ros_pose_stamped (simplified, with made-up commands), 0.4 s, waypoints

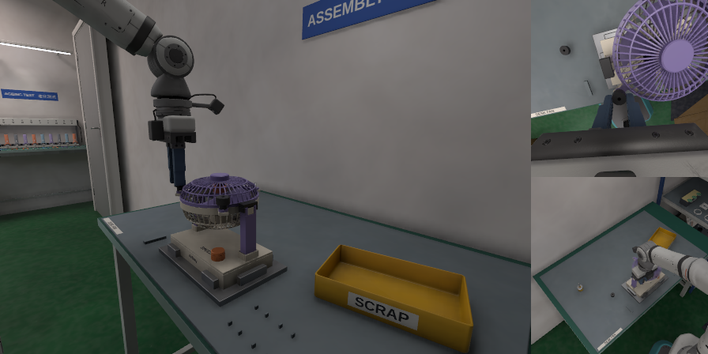R 439 -166 170, -1 0 -100, -40 -92 0, 20. Base. Camera 98 -593 275, 83 53 -19, 54 -84 1
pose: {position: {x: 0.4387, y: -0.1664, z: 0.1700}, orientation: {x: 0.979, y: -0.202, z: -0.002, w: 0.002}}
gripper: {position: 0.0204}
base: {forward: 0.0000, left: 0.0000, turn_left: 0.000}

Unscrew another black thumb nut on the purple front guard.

pose: {position: {x: 0.4415, y: -0.1640, z: 0.1715}, orientation: {x: 0.798, y: -0.602, z: -0.003, w: 0.001}}
gripper: {position: 0.0354}
